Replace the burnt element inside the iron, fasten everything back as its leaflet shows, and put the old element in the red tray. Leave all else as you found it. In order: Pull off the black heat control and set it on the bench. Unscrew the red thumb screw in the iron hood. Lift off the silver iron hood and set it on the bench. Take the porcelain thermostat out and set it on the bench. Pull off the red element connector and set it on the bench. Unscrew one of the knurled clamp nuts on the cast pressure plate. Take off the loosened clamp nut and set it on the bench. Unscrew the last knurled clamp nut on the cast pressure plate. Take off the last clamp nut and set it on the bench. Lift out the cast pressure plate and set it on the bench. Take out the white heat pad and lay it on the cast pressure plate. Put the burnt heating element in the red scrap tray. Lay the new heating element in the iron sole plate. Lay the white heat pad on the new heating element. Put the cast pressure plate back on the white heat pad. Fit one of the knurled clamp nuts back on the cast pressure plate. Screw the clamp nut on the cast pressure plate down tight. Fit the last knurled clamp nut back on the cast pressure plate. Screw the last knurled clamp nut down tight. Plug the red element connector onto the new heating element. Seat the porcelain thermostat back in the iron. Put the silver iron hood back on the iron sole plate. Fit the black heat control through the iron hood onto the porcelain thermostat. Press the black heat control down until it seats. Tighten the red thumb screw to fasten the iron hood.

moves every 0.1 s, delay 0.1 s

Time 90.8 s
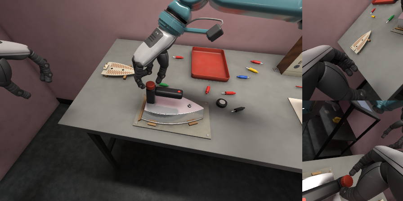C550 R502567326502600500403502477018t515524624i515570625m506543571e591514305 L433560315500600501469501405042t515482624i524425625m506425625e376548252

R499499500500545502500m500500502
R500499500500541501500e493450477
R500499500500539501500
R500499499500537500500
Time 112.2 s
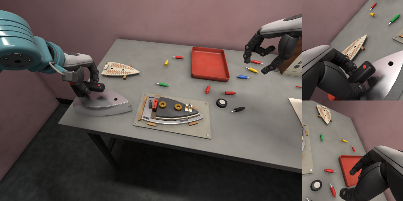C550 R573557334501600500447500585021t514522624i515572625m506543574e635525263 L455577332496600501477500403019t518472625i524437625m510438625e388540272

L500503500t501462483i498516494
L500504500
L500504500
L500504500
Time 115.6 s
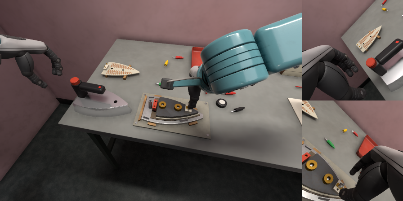C550 R532577321500600500517500598022t515521624i515572625m506543574e598508299 L431566329500600500476500403038t515480625i524427626m507426626e376537255

R501519499500505500500
R501525500500504500500
R500525500
R500516499
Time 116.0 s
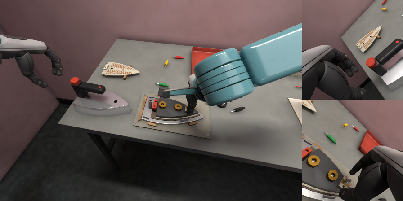C550 R532586321500600500523500597022t515521624i515572625m506543574e595514303 L431566329500600500476500403038t515480625i524427626m507426626e377537255

hold
R500500500
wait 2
Rt500505500i500496500
hold
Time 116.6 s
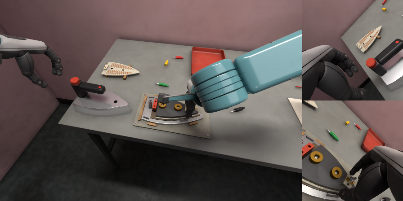C550 R532588321500600500522500597022t515521624i515572625m506543574e595515303 L431566329500600500476500403038t515480625i524427626m507426626e377537255

Rt500505500
Rt500504500i500496500
Rt500504500
Rt500504500i500496500
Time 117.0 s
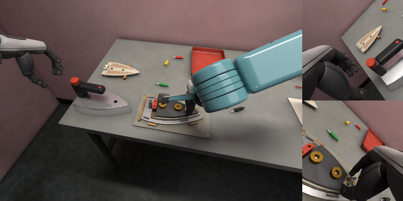C550 R532588321500600500522500597014t516527624i515568625m506543574e595515303 L431566329500600500476500403038t515480625i524427626m507426626e377537255

Rt500499500i500496500
Ri500496500
Rt500505499i501496499m500500499
R500499500t501513497i501492498m500500497
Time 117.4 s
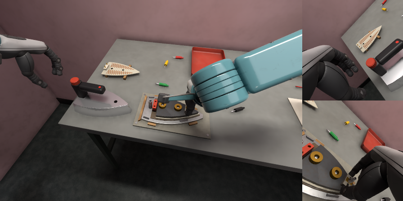C550 R532588321500600500522500597013t515526624i515565625m506543574e595515303 L431566329500600500476500403038t515480625i524427626m507426626e377537255

R500491501t501518495i502487496
R500483504m500500497e503488495
R501478516i502486496m500500497e506486492
R502479531500499500500m500500497
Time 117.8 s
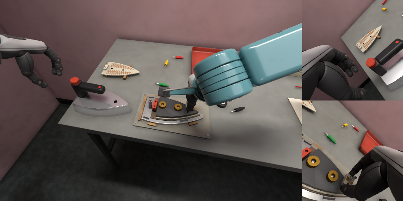C550 R532582323500600500522500597010t515530624i516565625m506543570e596511301 L431565329500600500476500403038t515480625i524427626m507426626e377537255

R503491545500498500500m500500497
R504505553500498500500i502485495m500500497
R504513556500498500500e497511506
R504514556501498500500m500500497e492512508
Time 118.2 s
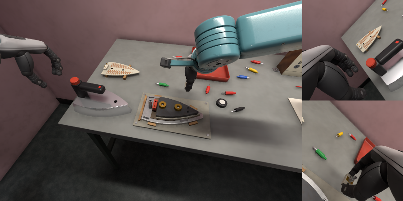C550 R533581344500600499520501598010t515530624i516565625m506543567e597513302 L431565329500600500476500403038t515480625i524427626m507426626e376537255

R504517553501498500500e489515510
R503522546501498500500e489517510
R502526530t502515496m500501498e492517508
R501525514e496514505
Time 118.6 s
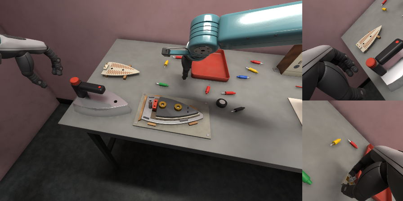C550 R534590363501600499518501598010t515530624i516565625m506544564e592520306 L431565329499600500476500403038t515480625i524427626m507426626e377537255

R500517504e498510503
Re499503501
hold
hold
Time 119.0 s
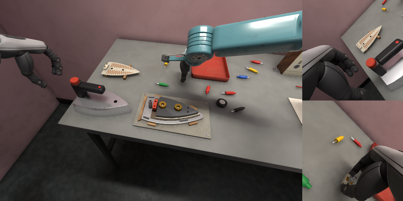C550 R534594364500600500517500598010t516529624i516565625m506544563e591522307 L431565329500600500476500403038t515480625i524427626m507426626e377537255

R500500500
R500501500
R500503500
R500504500
R500505500
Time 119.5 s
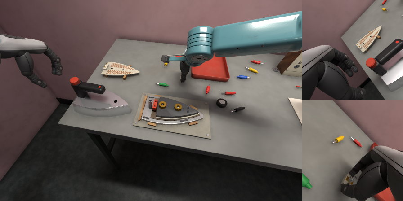C550 R534595364500600500517500598010t516529624i516565625m506544563e591523307 L431565329500600500476500403038t515480625i524427626m507426626e377537255

R500505500
R500505500
R500500500
hold
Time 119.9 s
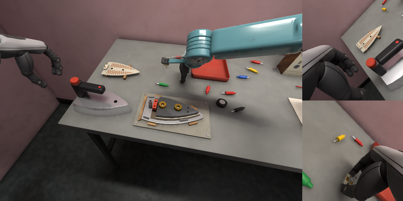C550 R534596364500600500517500598010t516529624i516565625m506544563e591523307 L431565329500600500476500403038t515480625i524427626m507426626e376537255

hold
hold
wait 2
R500500500500499500500t502514496i502488496
Rt501506499i501494499
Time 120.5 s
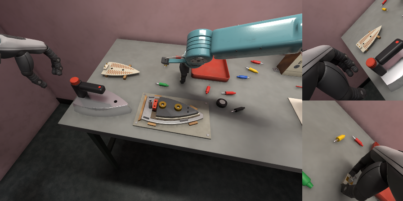C550 R534596364500600500517500599010t516529624i516565625m506544563e591523307 L431565329500600500476500403038t515480625i524427626m507426626e377537255

Rt500499500i500501500
hold
Rt500498500i500501500
R500498500t500498500i500502500
R500488500t500496500i500504500
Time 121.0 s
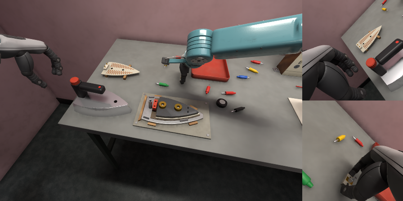C550 R534596364500600500517500599014t516527624i516567625m506544563e591523307 L431565329500600500476500403038t515480625i524427626m507426626e377537255

R500475500t500490500i500510500m500499505
R499458498m500499507
R495449494m500499507e501472492
R483459478i499502500m500500506
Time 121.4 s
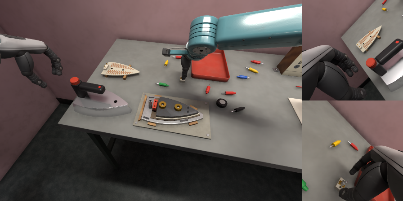C550 R534583363500600500517500599026t516518624i516576625m506543568e593516304 L431565329500600500476500403038t515480625i524427626m507426626e376537255

R470478462m500500504
R464495453
R462504450m500500502
R461508449499501501500e469492508
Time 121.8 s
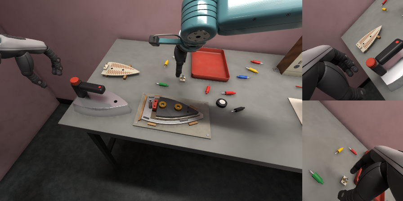C550 R522575347500600500517500599028t516517624i515577625m506543573e586510305 L431565329500600500476500403038t515480625i524427626m507426626e377537255

R462508451
R469507459
R477506468t499500500
R487503483500500500500
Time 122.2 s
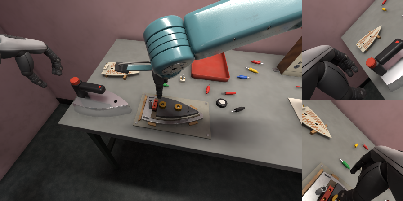C550 R508578328500600500518500598028t516517624i515577625m506543574e573509307 L431565329500600500476500403038t515480625i524427626m507426626e377537255

R495501494
hold
hold
hold
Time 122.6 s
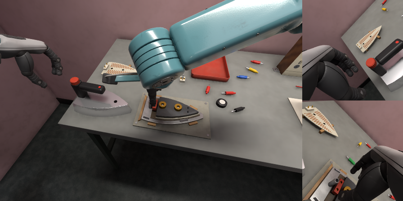C550 R506578325500600500518500598029t515516624i515577625m506543574e571509307 L431565329500600500476500403038t515480625i524427626m507426626e376537255

R500509500
R500519500
R500525500e493510504
R500524500500501499500e493509504
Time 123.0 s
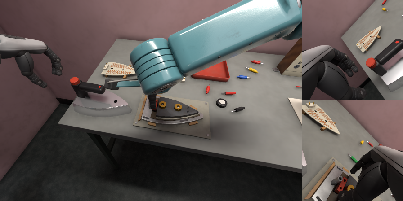C550 R506585325500600500518500598029t515516624i515577625m506543574e570512309 L431565329500600500476500403038t515480625i524427626m507426626e376537255

R500515500
R500506500500500500500
R500501500
hold
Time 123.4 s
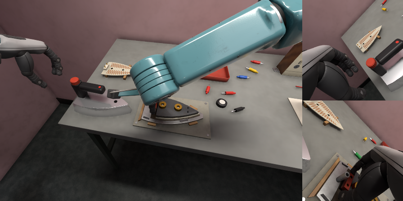C550 R506589325500600500518500598029t515516624i515577625m506543574e568514309 L431565329500600500476500403038t515480625i524427626m507426626e377537255

hold
Rt500505500i500495500
hold
Rt500505500i500495500
Rt500504500i500495500
Rt500504500i500495500
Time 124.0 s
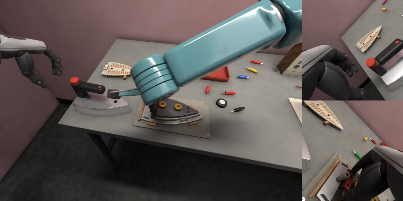C550 R506589325500600500518500598021t515521624i515572625m506543574e568514309 L431565329500600500476500403038t515480625i524427626m507426626e377537255

Rt500504500i500495500
hold
Rt501509498i502491498m500500497
Rt501515496i502485496
R500499500t501515496m500500497
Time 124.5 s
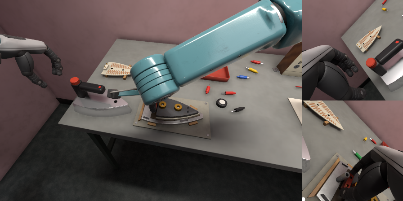C550 R506589325500600500518500598018t515523625i515570626m506543573e568514309 L431565329500600500476500403038t515480625i524427626m507426626e377537255

R500490500t501517496i502484496m500500497
R500479501m500500497
R501464503m500500497
R504456508m500500497
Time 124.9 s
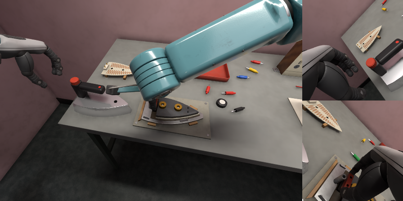C550 R506583325500600500518500598017t515524624i516569625m506543569e571510308 L431565329500600500476500403038t515480625i524427626m507426626e377537255

R511469525e519486492
R518491543t502516496m500500497
R521508553
R522517555
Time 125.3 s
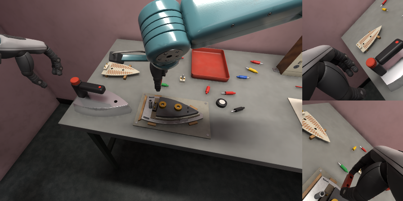C550 R511573338500600499518500598017t515524624i516569625m506543566e578509307 L431565329500600500476500403038t515480625i524427626m507426626e376537255

R522520554500499500500m500501498e510518504
R522521553e507518504
R521524550e503520505
R519529544e499522506
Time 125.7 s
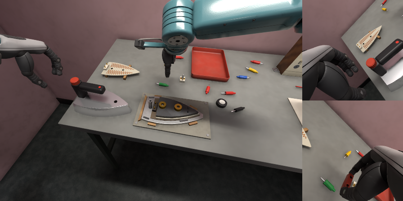C550 R520581361500600499517501598018t515524624i516569625m506544564e581517309 L431565329500600500476500403038t515480625i524427626m507426626e376537255

R512531529
R505529514
R501518504
R500507501
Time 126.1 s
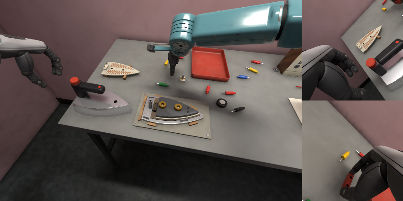C550 R524593371500600499517501598018t515524624i516569625m506544564e580524310 L431565329500600500476500403038t515480625i524427626m507426626e377537255

hold
hold
hold
R500501500
R500502500
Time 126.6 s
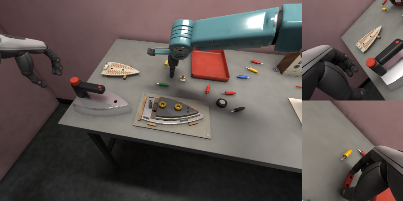C550 R524594372500600499517501599018t515524624i516569625m506544564e580524310 L431565329500600500476500403038t515480625i524427626m507426626e377537255

R500504500
R500505500
R499505500
R499504500
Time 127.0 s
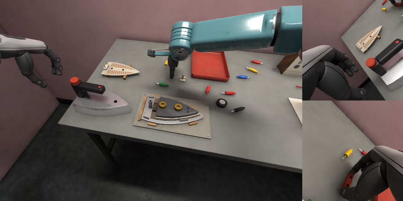C550 R524595372500600499517501599018t515524624i516569625m506544564e580525310 L431565329500600500476500403038t515480625i524427626m507426626e377537255

R500504500
R500500500
hold
hold
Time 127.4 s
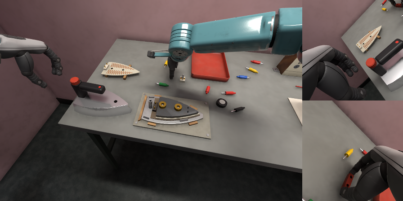C550 R524596372500600500517500599018t515524624i516569625m506544564e580526311 L431565329500600500476500403038t515480625i524427626m507426626e377537255

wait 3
Rt502514497i501486497m500501499
Rt501506499i500494499
Rt500499500i500501500m500499500
Rm500499501
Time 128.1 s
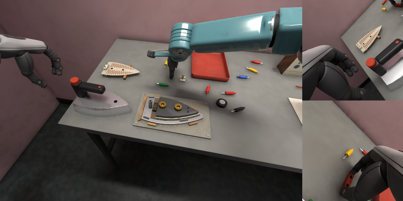C550 R524596372500600500517500599019t516523624i515570626m506545563e580526311 L431565329500600500476500403038t515480625i524427626m507426626e377537255

R500500499t500498500i501502500
R500498499t500498500i501502500
R500490500t500496500i500504500
R500479499500501500500t500495500i500505500m500499505
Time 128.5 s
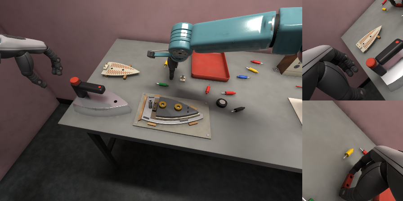C550 R524595371500600499517501599022t515521624i516572626m506544564e580525310 L431565329500600500476500403038t515480625i524427626m507426626e377537255

R500468489500508500500m500499507
R500463476500517500500m500499507
R500472460500529500500m500501506e492476496
R499485448500539500500i499500500e481481499
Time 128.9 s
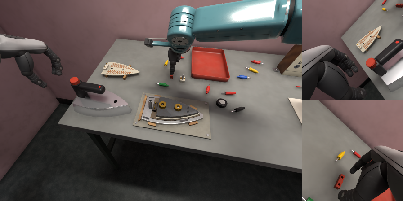C550 R524582365499600500534500594028t515517624i516577626m506543571e580517309 L431565329500600500476500403038t515480625i524427626m507426626e376537255

R499493441500543499500e476488501
R499495440499544499500m500500501e473487500
R499495441499544499500e471478496
R500495443499543499500e473478494 Le500500500
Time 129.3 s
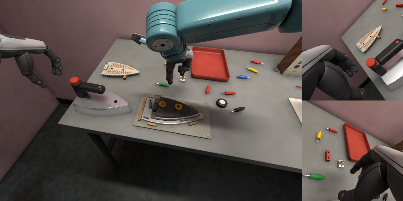C550 R524579340499600501582501557029t515516624i515577626m506544574e570510308 L431565329500600500476500403038t515480625i524427626m507426626e376537255

R500496452499536499500e480481493
R500498464499527499500e485486494
R500499480499515499500
R500499492
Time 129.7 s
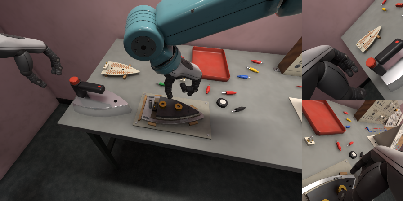C550 R524576322500600501599500515029t515516624i515577626m506544574e564503305 L431565328500600500476500403038t515480625i524427626m507426626e377537254

hold
hold
hold
Rt500505500i500494500
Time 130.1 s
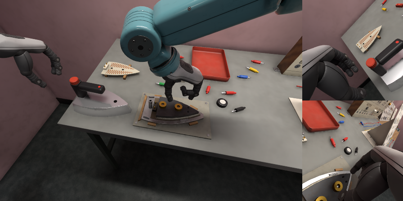C550 R524576321500600500599500513029t515516624i515577626m506544574e563503305 L431565328500600500476500403038t515480625i524427626m507426626e377537255

hold
Rt500505500i501494500
R500502500t499504500i500495500
R499510501500501501500t500504500
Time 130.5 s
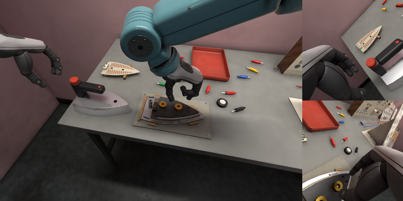C550 R524577321500600500599500513020t515522624i515570626m506544574e563503305 L431565328500600500476500403038t515480625i524427626m507426626e376537255

R499519501t500501500
R500524501t501505499i501494499m500500499
R500524501t500502500i500500499m500500501e492505502
R500516501i500501500m500500501e492500500
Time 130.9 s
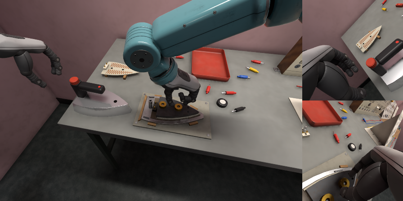C550 R524586322500600500599500512014t516526624i516566625m507543573e561507307 L431565329500600500476500403038t515480625i524427626m507426626e376537254

R500505500500500500500
hold
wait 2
R500500499t500505500i500496500
R501500499
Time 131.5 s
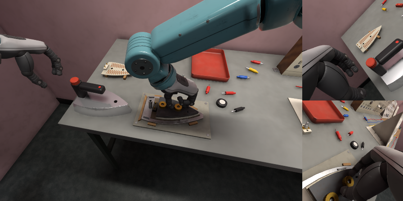C550 R524588322500600500599500512015t515525624i515567625m507543575e561507307 L431565329500600500476500403038t515480625i524427626m507426626e377537255

R501500499500499500500t500505500i500495500
Rt500502500i500495500
Rt500499500i500497500
Rt500508498i501493498m500500499
